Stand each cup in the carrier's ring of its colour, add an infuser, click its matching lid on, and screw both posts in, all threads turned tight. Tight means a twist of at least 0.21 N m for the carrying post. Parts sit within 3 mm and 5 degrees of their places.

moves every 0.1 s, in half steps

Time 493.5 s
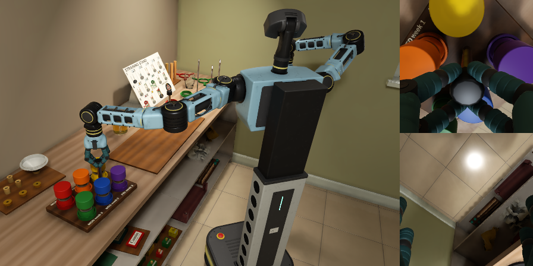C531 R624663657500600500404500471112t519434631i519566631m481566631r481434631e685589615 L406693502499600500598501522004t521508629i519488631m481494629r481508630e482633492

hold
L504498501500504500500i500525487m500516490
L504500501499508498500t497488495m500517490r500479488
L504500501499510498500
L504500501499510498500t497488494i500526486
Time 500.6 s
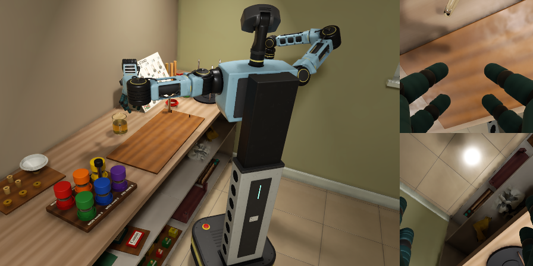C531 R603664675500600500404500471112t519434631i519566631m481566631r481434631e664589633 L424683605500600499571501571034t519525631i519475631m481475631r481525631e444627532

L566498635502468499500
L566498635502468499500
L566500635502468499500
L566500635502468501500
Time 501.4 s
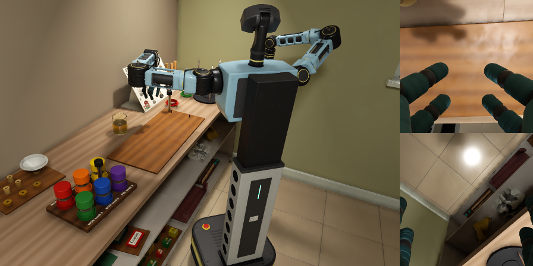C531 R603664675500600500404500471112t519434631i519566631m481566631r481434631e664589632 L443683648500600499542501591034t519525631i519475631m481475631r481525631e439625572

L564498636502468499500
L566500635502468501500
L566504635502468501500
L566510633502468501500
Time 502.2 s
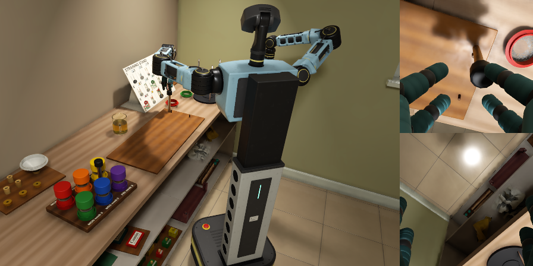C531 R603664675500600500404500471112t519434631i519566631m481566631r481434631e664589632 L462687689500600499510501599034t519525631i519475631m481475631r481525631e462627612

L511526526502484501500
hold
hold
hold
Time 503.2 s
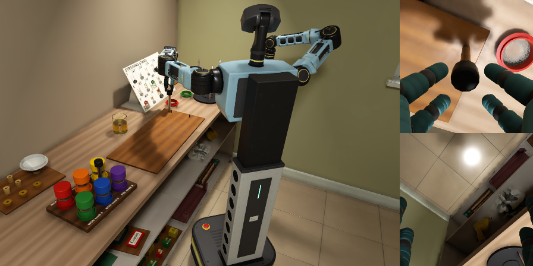C531 R603664675500600500404500471112t519434631i519566631m481566631r481434631e664589632 L463691692500600500503500600034t519525631i519475631m481475631r481525631e466629616

L498500494
hold
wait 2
L501512496t500495500i500505500m500504500r500495500
L501524496
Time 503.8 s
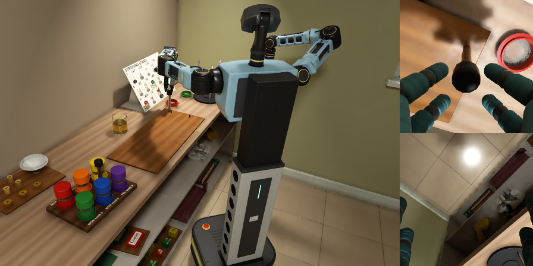C531 R603664675500600500404500471112t519434631i519566631m481566631r481434631e664589632 L463691692500600500503500600032t519524631i519476631m481476631r481524631e466629615

L501534496t500495500i500505500m500504500r500495500
L501536496t500495500i500505500m500504500r500495500
L501526496t500495500i500505500m500504500r500495500
L501516498t500495500i500505500m500504500r500495500
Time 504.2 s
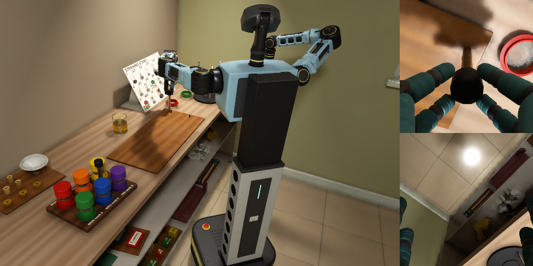C531 R603664675500600500404500471112t519434631i519566631m481566631r481434631e664589632 L463696692500600500503501600019t519517631i519482631m481481631r481518631e466632616

Lt500495500i500505500m500504500r500495500
Lt500495500i500505500m500504500r500495500
Lt500495500i500505500m500504500r500497500
L501498496t500498499i500505498m500504499r500495498
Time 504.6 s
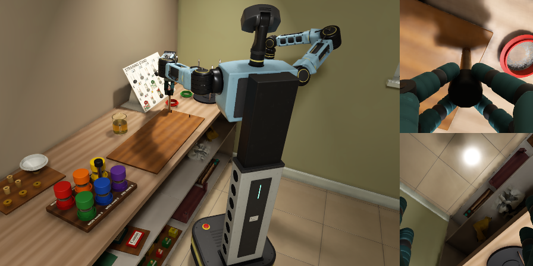C531 R603664675500600500404500471112t519434631i519566631m481566631r481434631e664589632 L463697692500600500503500600010t519512631i519486632m481484631r481514632e466632616

L501486496t500493496i500512494m500511495r500487494
L498466494502498499500t500489494i500519490m500519491r500480490
L495432489502486499500t500489494i500519490m500519491r500480490
L489400482502470499500i500518491
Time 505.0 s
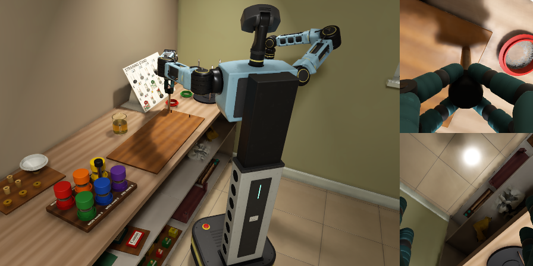C531 R603664675500600500404500471112t519434631i519566631m481566631r481434631e664589632 L463693692500600500502500600003t519509629i519490630m481487630r481512630e465630615

L476380465500452500500t499491496
L463374448500438500500
L447386427500428500500t499493497
L433404408500422500500e433456421
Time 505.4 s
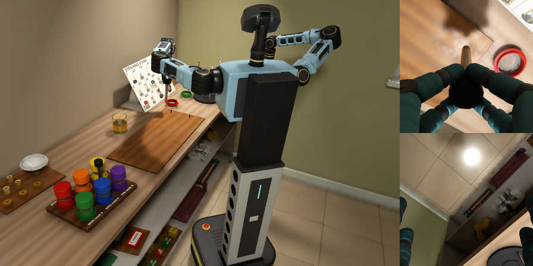C531 R603664675500600500404500471112t519434631i519566631m481566631r481434631e664589632 L459675686500600501473499596000t519507628i519491629m481487630r481512630e457622608

L423430393499420498500
L414452385498420499500
L412472377498420499500
L412486375498420499500
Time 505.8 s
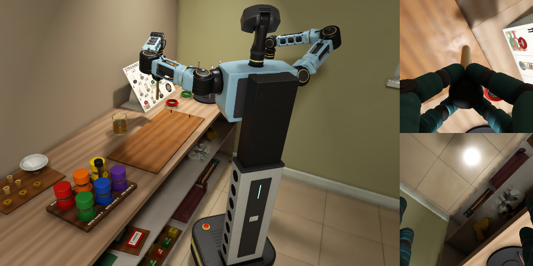C531 R603664675500600500404500471112t519434631i519566631m481566631r481434631e664589632 L446666669500600501436499577000t519507628i519491629m481487630r481512630e446619592

L413494372498420499500
L415498370498422499500
L418500367498422501500
L422500366498422501500
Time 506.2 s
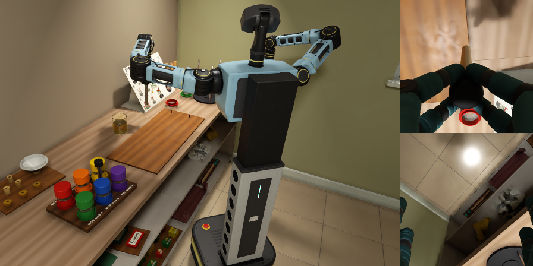C531 R603664675500600500404500471112t519434631i519566631m481566631r481434631e664589632 L433665650500600501410500544000t519507628i519491629m481487630r481512630e440621573

L427500362500420500500
L429498362500420500500
L433498361500420500500
L437498360498420499500
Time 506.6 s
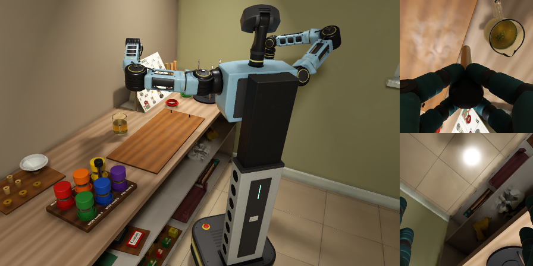C531 R603664675500600500404500471112t519434631i519566631m481566631r481434631e664589632 L421665629500600501400500503000t519507628i519491629m481487630r481512630e439624554

L440498357498420499500
L444498356498420499500
L448498355498420501500e533526402
L452500354498420501500e537532407
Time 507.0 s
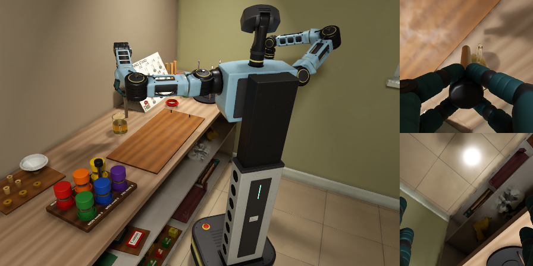C531 R603664675500600500404500471112t519434631i519566631m481566631r481434631e664589632 L412665607500600501408500461000t519507628i519491629m481487630r481512630e442627538

L455500353498422501500e540528412
L459500351500422500500e543512416
L463500349500420500500e548492416
L464500348498420501500e554474417
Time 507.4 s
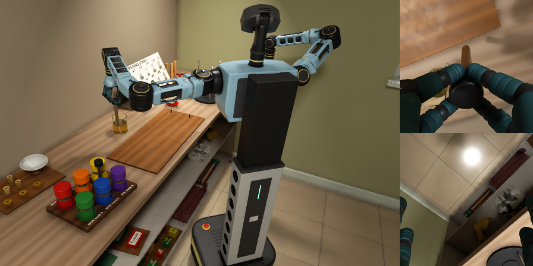C531 R603664675500600500404500471112t519434631i519566631m481566631r481434631e664589632 L405666584500600501432501427000t519507628i519491629m481487630r481512630e449630524

Re498496501 L466496347498420501500e558460424
L471494348498422501500e556464433
L473496348498422501500e554464441
L475496349498422501500e556464447
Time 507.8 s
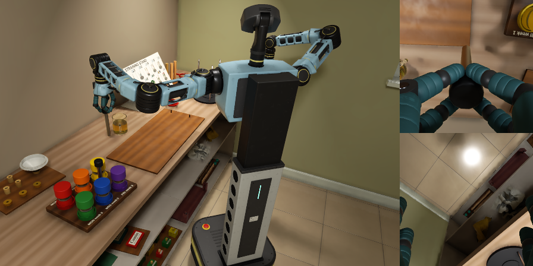C531 R603664674500600500404500471112t519434631i519566631m481566631r481434631e663589632 L401666564500600501464501407000t519507628i519491629m481487630r481512630e458625512

L479496348498422501500e552472455
L481496348498422501500e546482463
L485496347498422501500e543492467
L487498348498422501500e536496473
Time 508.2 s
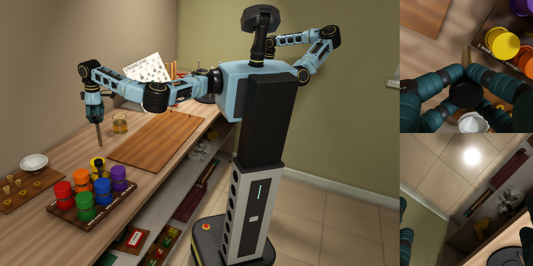C531 R603664674500600500404500471112t519434631i519566631m481566631r481434631e663589632 L397666537500600501511501401000t519507628i519491629m481487630r481512630e466622506

L489498347498422501500e530496479
L492498349498422501500e525494485
L496498348498422501500e520494488
L497498347498422501500e509496493
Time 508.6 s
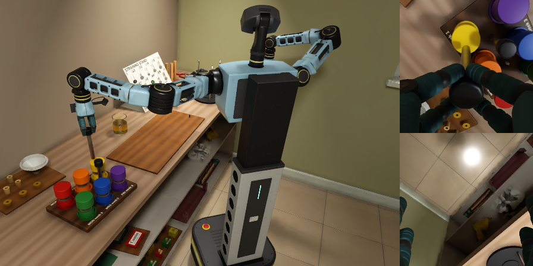C531 R603664674500600500404500471112t519434631i519566631m481566631r481434631e663589632 L395666513501600501551500414000t519507628i519491629m481487630r481512630e470621503

Re503500503 L497496347498422501500e500496500
L499504351498422501500
L501530367498422501500
L503560391498422501500
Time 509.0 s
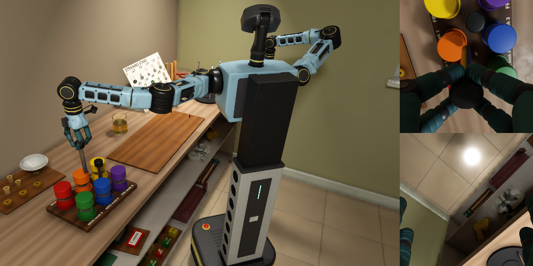C531 R603663674500600500404500471112t519434631i519566631m481566631r481434631e664589633 L395667490501600501582500442000t519507628i519491629m481487630r481512630e469621504

L503592429498422501500
L502610462498422501500
L501600487498430501500
L502576499498442501500
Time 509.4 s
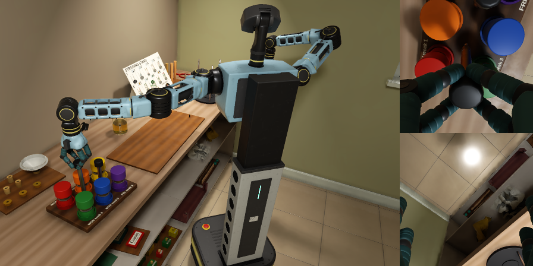C531 R603663674500600500404500471112t519434631i519566631m481566631r481434631e664589633 L395682481501600501598500480000t519507628i519491629m481487630r481512630e467627504

L502544501498462501500
hold
hold
hold
